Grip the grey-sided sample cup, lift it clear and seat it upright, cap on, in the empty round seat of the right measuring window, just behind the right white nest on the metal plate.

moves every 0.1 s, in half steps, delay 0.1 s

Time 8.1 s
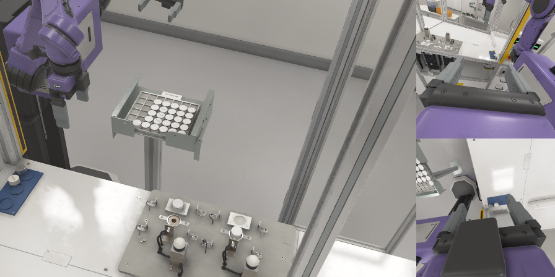C545 R431700459500600500475500403094e404658537 L470699581465517408406491534094e446698702

hold
R502502499500502500500
R506506494499506503500
R515516490496516509500e509502491
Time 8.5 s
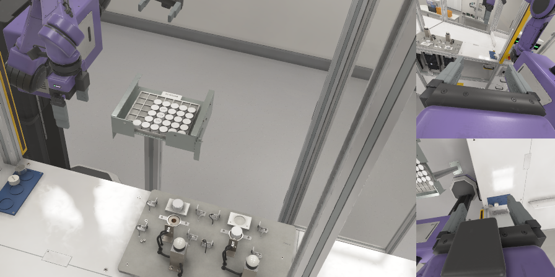C545 R431700458500600500474499404094e405658537 L470699581465517408406491534094e446698702

R526528481491526514500e515504485
R540542474487538518500e521506480
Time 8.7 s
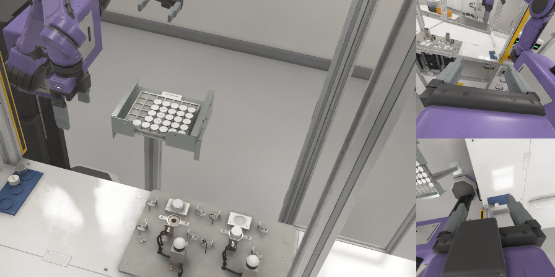C545 R433702458497600498469498405094e406658536 L470699581465517408406491534094e446698702

R553554467481546519500e530510475
R564564463474552519500e536512470
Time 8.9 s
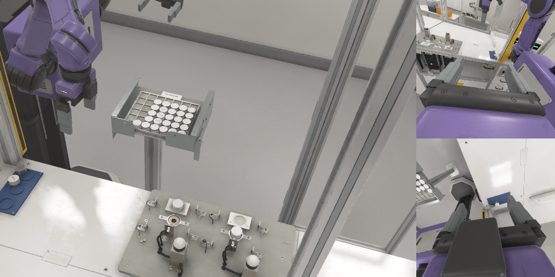C545 R438707454489599494455489412094e409659533 L470699581465517408406491534094e446698702

R577574461466556516500e538516466 L500500500
R590582461459558508500e541520462
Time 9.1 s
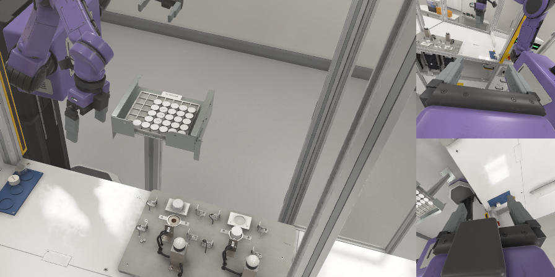C545 R442711452483598489445481419094e412660530 L470699581465517408406491534094e446698702

R601588464454558502500e543524461
R610592469452554491500e545526460
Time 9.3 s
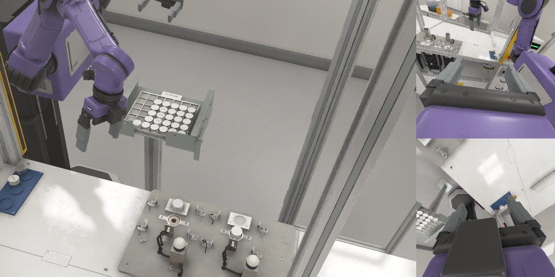C545 R450719448477595480432470434094e416662526 L470699581465517408406491534094e446698703

R619594477453550480500e543528461
R624594486456544469500e539530463
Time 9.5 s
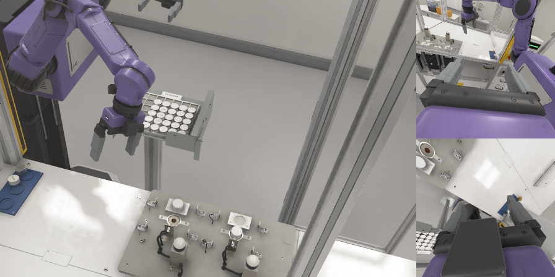C545 R460727445474592471421463451094e420665522 L470699581465517408406491534094e446698703

R626590499461540462500e536530465
R622584508468534458500e532530467
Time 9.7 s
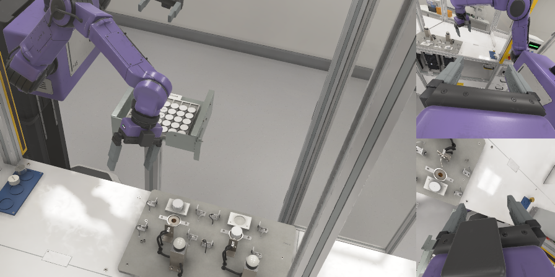C545 R471736444478590462412465468094e424668519 L471699581465517408406491534094e446698703

R615576516476530456500e527528470
R603566522485526456500e523524474
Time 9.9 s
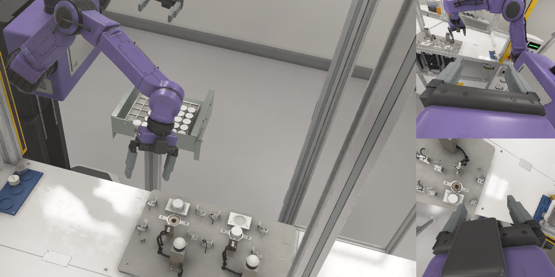C545 R482743444485588455405474481094e427671516 L470699581465517408406491534094e446698703

R587552524490520460500e516520480
R568538521496516466500e512514484
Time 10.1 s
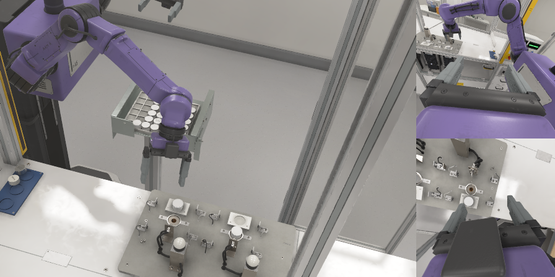C545 R491749446492587452401486490094e429673514 L471699581465517408406491534094e446698703

R547526516498510474500e505510488
R526514511e502504495
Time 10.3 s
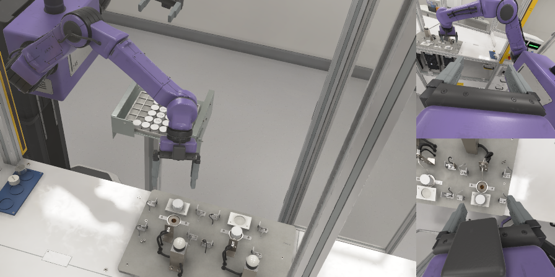C545 R497753448498587451400495495094e430674513 L471699581465517408406491534094e446698703

Re499500498
hold
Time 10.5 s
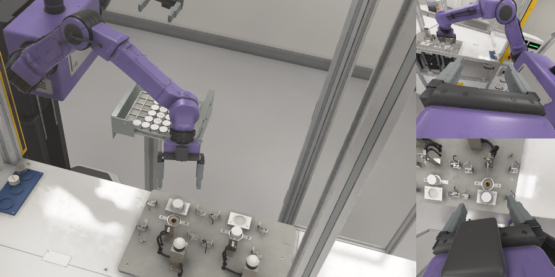C545 R499754449501587451400500496094e430675512 L470699581465517408406491534094e446698703

hold
hold
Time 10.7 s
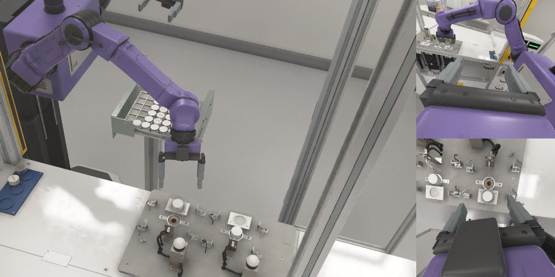C545 R500754449502587451400500496094e430675512 L470699581465517408406491534094e446698703

R499522485500500500478
R500544470500500500460
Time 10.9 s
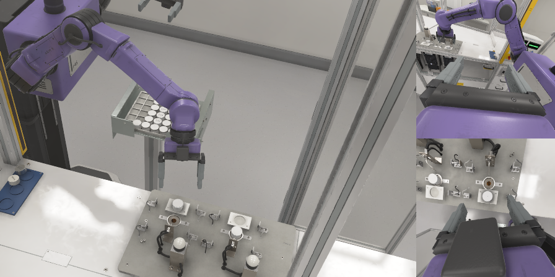C545 R499756448502587451400500496077e430675512 L470699581465517408406491534094e446698703

R499562464500500500460
R501560472500500500482
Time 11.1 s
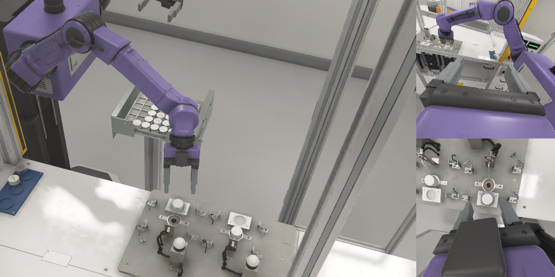C545 R499761444502587451400500496043e432678510 L470699581465517408406491534094e446698703

R500546484
R499530494
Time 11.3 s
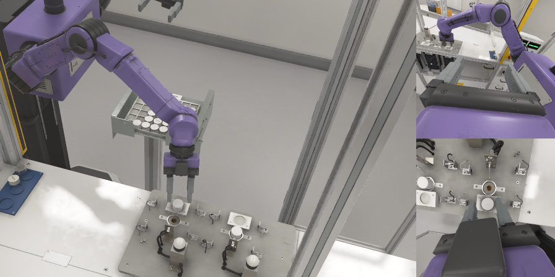C545 R500765443501587451400500496044e434680509 L471699581465517408406491534094e446698703

R497514499
R498508501
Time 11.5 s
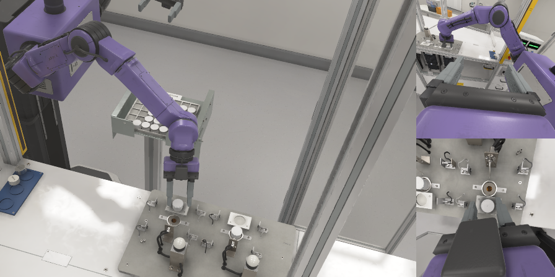C545 R499767443502587451400500496044e434681508 L470699581465517408406491534094e446698703

hold
hold
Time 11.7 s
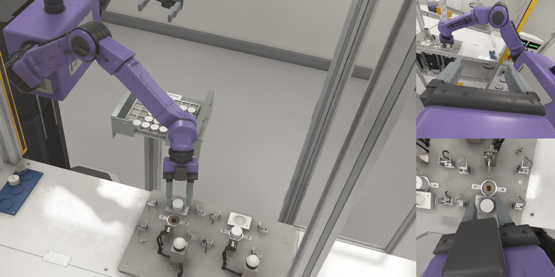C545 R499767443502587451400500496044e434681508 L470699581465517408406491534094e446698703

hold
hold
R500500500500500500481
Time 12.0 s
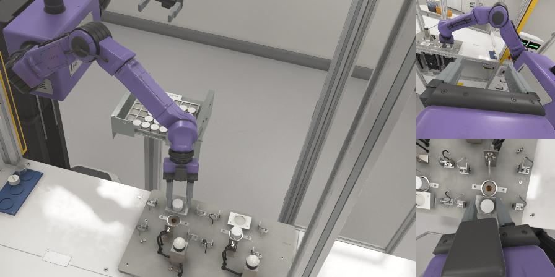C545 R499767443502587451400500496044e434681508 L470699581465517408406491534094e446698703

R500500500
R500500500
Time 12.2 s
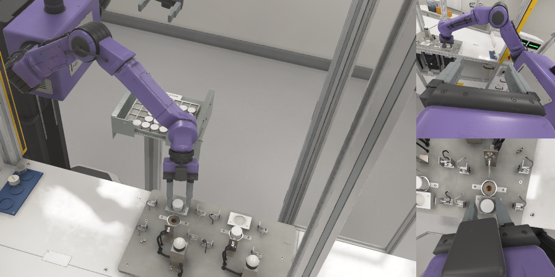C545 R499767443502587451400500496030e434681508 L470699581465517408406491534094e446698703

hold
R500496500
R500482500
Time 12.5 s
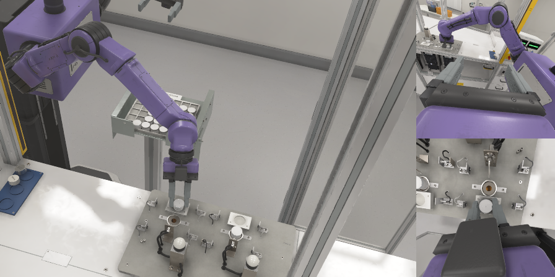C545 R499767443502587451400500496030e434681508 L470699581465517408406491534094e446698703

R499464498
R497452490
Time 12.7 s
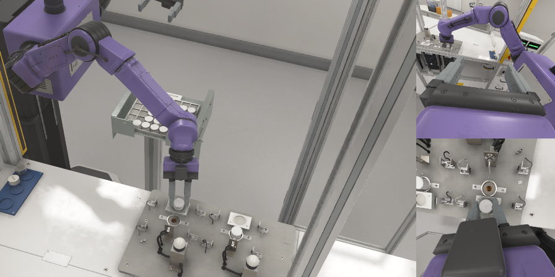C545 R499764443502587451400500496030e433680509 L471699581465517408406491534094e446698703

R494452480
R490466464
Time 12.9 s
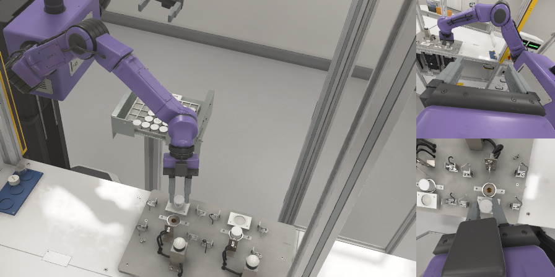C545 R499759441502587451400500496031e432678508 L470699581465517408406491534094e446698703

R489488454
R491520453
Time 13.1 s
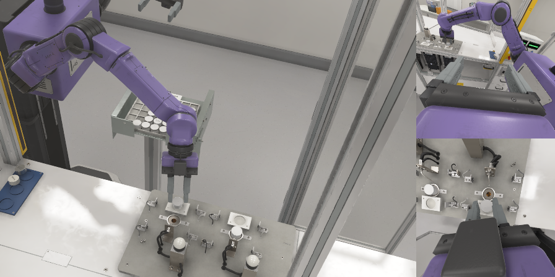C545 R498758436502587451400500496025e431678506 L470699581465517408406491534094e446698703

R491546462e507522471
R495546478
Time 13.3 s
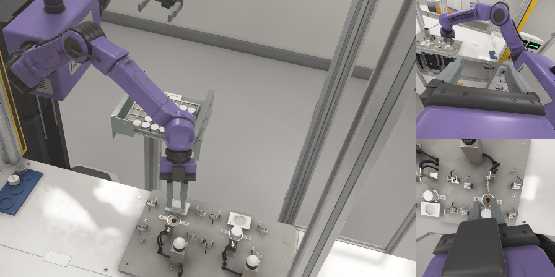C545 R497763433501587451400500496025e432680503 L470699581465517408406491534094e446698703

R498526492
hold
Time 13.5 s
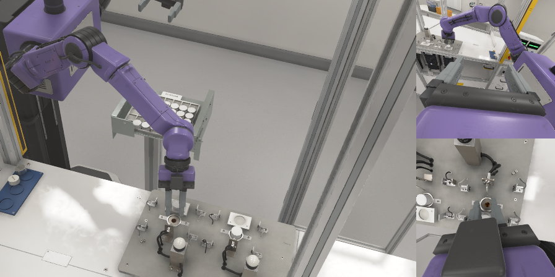C545 R497765432501587451400500496025e432682502 L471699581465517408406491534094e446698703

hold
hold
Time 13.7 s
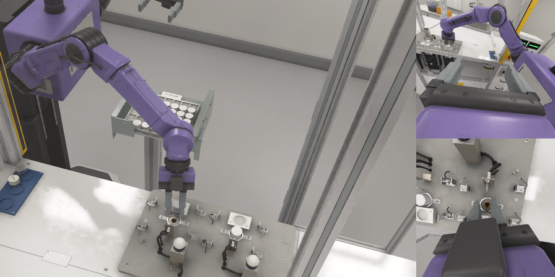C545 R497765433502587451400500496025e432682502 L470699581465517408406491534094e446698703

hold
R500500500500500500527
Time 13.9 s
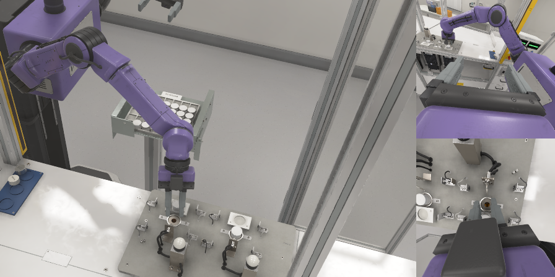C545 R497765433502587451400500496025e432682502 L470699581465517408406491534094e446698703

R500500500
hold
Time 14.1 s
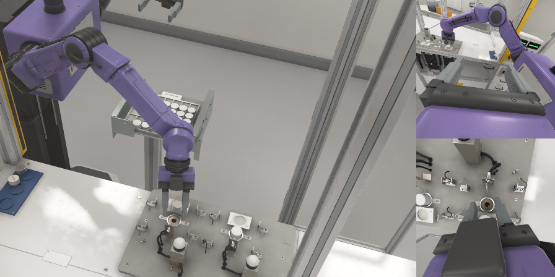C545 R497765433502587451400500496052e432682502 L470699581465517408406491534094e446698703

hold
hold
R501500511494502501500
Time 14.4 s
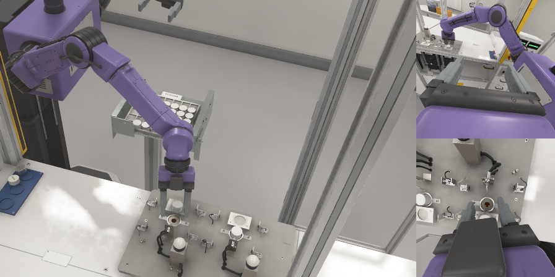C545 R497765433502587451400500496052e432682502 L470699581465517408406491534094e446698703

R504500529483506502495
R508500541474508502500
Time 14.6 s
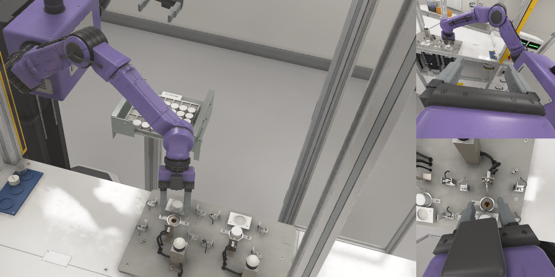C545 R497765434501585448400499498051e434682505 L470699581465518408406491534094e446698703

R507504539471510502493
R505506527479508502500
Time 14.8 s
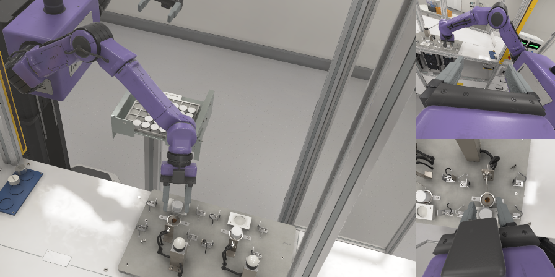C545 R498765438498580440400498501044e437683513 L470699581465517408406491534094e446698703

R500508513488506502500
R499504503
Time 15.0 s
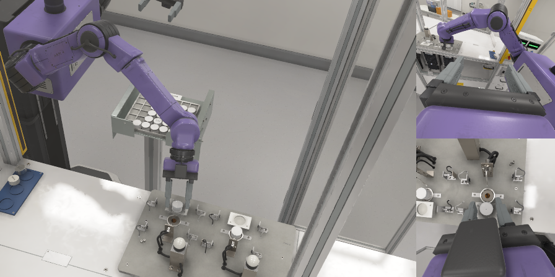C545 R498765440496577436400498503044e439684517 L471699581465517408406491534094e446698703

hold
hold
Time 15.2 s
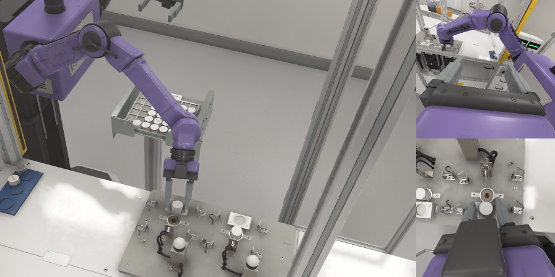C545 R498766440496577436400497504044e439685517 L470699581465517408406491534094e446698703

R501500502
hold
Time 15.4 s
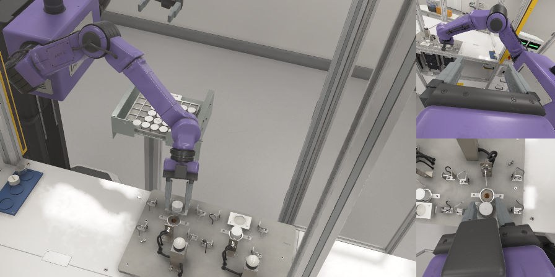C545 R498766440496577436400497503044e439685517 L470699581465517408406491534094e446698703

R500500500500498500480
hold
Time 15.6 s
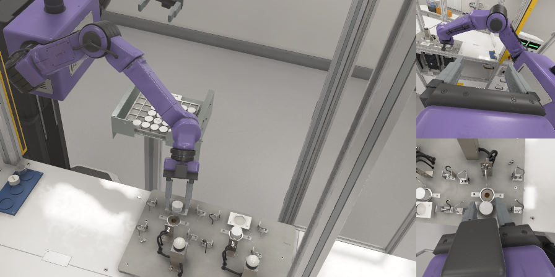C545 R498766440496577436400497503030e439685517 L471699581465517408406491534094e446698703

hold
hold
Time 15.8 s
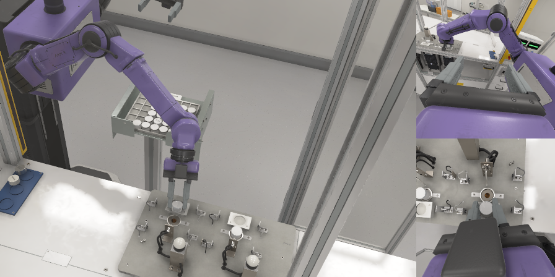C545 R498766440496577436400497503030e439684517 L470699581465517408406491534094e446698703

hold
R500488500
R500472500
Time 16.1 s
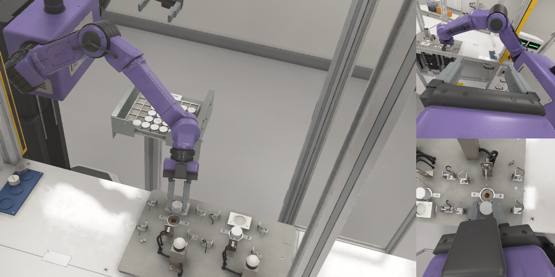C545 R498766440496577436400497503030e439684517 L470699581465517408406491534094e446698703

R498458496506500499500
R497452490514502497500
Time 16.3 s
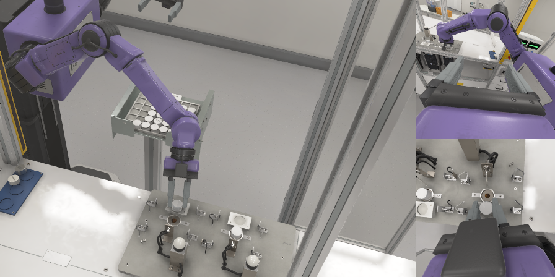C545 R498763440496577436400497502030e437683517 L471699581465517408406491534094e446698703

R497462481520502496500
R495480473523500497500
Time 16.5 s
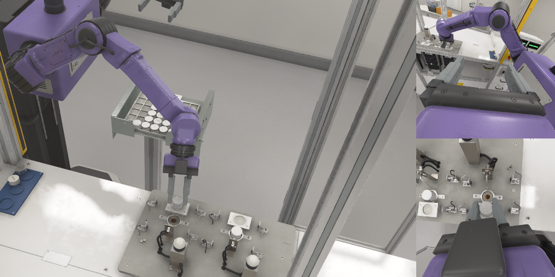C545 R498758439497581441400499503030e435680513 L470699581465517408406491534094e446698703

R495498469523500497500
R495504469523500497500
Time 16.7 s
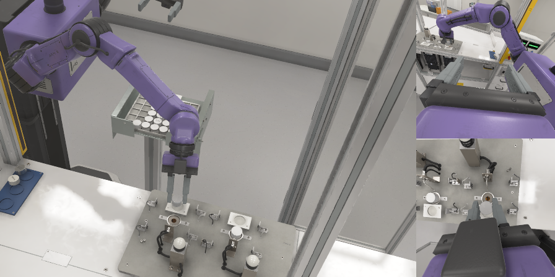C545 R498757437498584446400499503030e433680508 L470699581465517408406491534094e446698703

R497518472519500497500
R497540477
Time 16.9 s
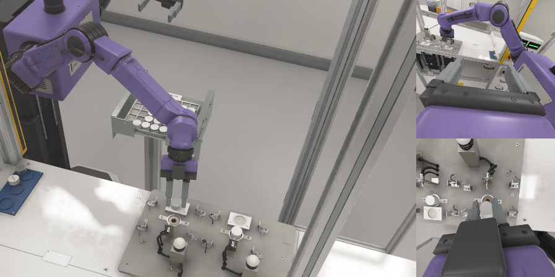C545 R497758434499588452400500503030e432680503 L470699581465517408406491534094e446698703

R496550484
R498544492
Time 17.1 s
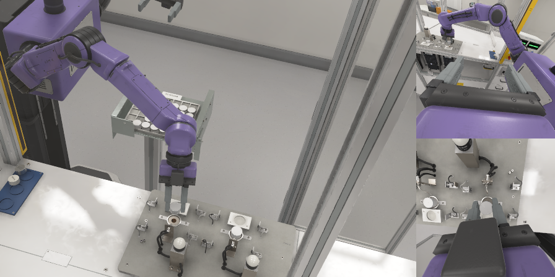C545 R497762432499589455400501503030e433683500 L470699581465517408406491534094e446698703

R499526498
R500514500
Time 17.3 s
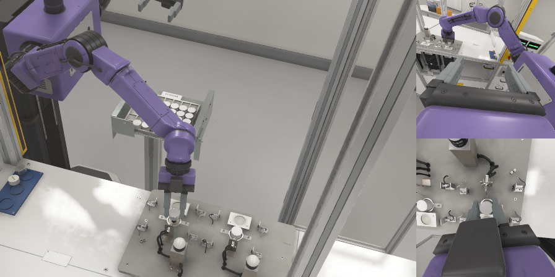C545 R497766431499589454400501503030e433684500 L471699581465517408406491534094e446698703

hold
hold
